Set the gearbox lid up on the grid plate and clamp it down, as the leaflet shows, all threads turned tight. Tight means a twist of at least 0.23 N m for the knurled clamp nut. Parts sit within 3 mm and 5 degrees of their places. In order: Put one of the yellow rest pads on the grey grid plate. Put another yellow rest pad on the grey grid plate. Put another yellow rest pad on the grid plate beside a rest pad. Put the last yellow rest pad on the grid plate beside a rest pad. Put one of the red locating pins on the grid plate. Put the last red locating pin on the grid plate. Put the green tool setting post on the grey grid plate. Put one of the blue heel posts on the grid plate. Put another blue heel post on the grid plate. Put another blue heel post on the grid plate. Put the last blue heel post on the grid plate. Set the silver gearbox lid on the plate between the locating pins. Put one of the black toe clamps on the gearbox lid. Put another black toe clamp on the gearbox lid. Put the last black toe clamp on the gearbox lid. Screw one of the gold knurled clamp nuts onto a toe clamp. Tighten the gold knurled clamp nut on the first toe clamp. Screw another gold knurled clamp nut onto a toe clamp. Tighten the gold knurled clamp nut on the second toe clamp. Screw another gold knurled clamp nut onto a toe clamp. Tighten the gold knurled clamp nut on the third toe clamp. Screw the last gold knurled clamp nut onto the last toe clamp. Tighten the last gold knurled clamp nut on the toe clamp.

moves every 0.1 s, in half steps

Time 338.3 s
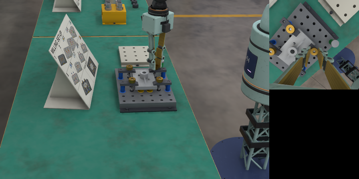C530 R528704655501600499578500562028e559506662

R500500500503578502500
R500500500500578500500
R500500500496580500500
R502500501499580502500
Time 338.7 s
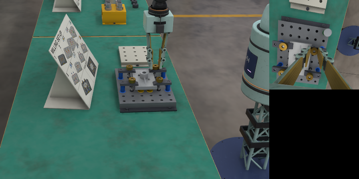C530 R528704655501600498600499506028e559506662

R501500503504578500500
R500500500503576499500
R500500500497578501500
R500500500499580502500
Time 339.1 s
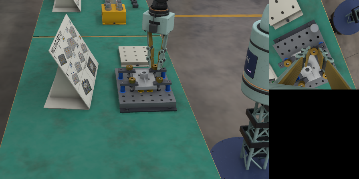C530 R528704655500600498585499447028e559505662

R500500500503580499500
R500500500504576498500
R500500500497562501500
R500500500498532503500
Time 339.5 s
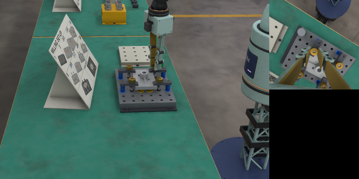C530 R528704655500600500544500410028e559506661

hold
R500500500501500498500
hold
hold
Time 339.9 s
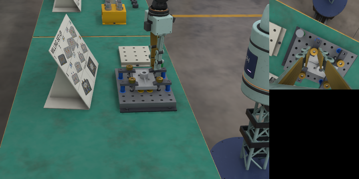C530 R528704655501600500540500409028e559506661

R500500500499500502510
R500500500500500500509
hold
hold
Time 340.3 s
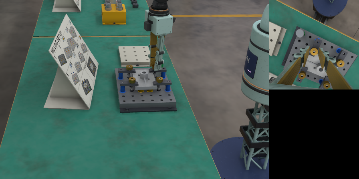C530 R528704655500600500540500408038e559506661

R502500501500484500500
R500500500500452500500
R500500500500428500500
R500500500500422500500
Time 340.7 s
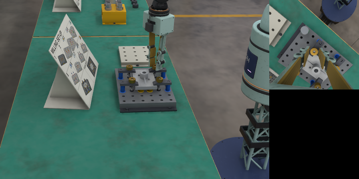C530 R528704655500600500568500426038e559506661

R500500500500420500500
R500500500500420500500
R500500500500422500500
R500500500500422500500
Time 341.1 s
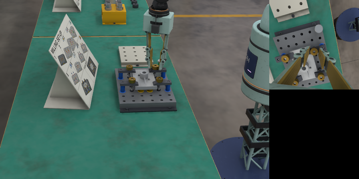C530 R528704655500600500598500479038e559506661

R500500500500420500500
R500500500500420500500
R500500500500420500500
R500500500500422500500
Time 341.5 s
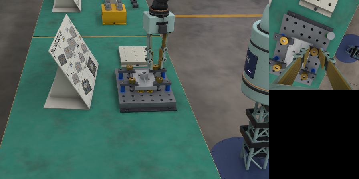C530 R528704655500600500592500540038e559505661

R500500500500422500500
R500500500500420500500
R500498500500420500500
R500498500500422500500
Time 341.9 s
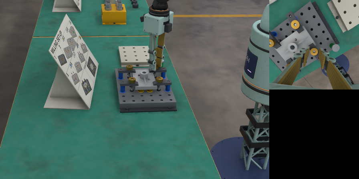C530 R528704655500600500551500586038e559505661

R500500500500422500500
R500500500500422500500
R500500500500420500500
R500500500500420500500
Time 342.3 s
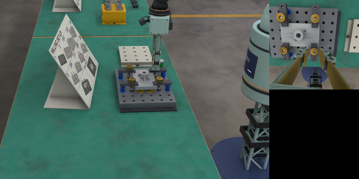C530 R528704655500600500492500600038e559505661

R500500500500422500500
R500500500500422500500
R500500500500422500500
R500500500500420500500
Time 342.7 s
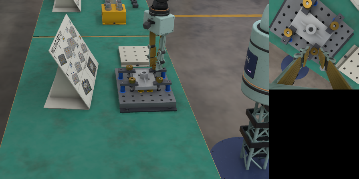C530 R528704655500600500442500581038e559505661

R500500500500420500500
R500500500500420500500
R500500500500422500500
R500498500500426500500
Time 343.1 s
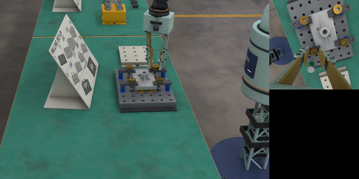C530 R528704655500600500403500525038e559505661

R500498500500452500500
R500500500500484500500
hold
R500500500500500500462
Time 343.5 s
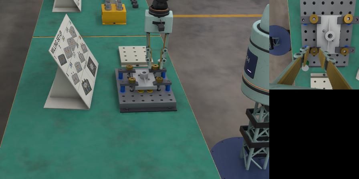C530 R528704655500600500400500503038e559505661

hold
hold
hold
R500500500500504500500
